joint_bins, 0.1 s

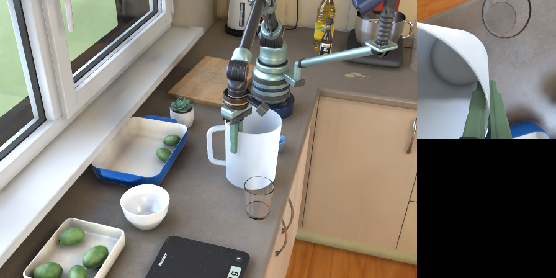R joints -47 37 77 67 117, 341 362 154, -1 -1 -100, 94 34 -1, 3. Camera 901 1353 939, -36 -75 -55, -90 44 -1

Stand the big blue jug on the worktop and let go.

128 132 126 128 128 0
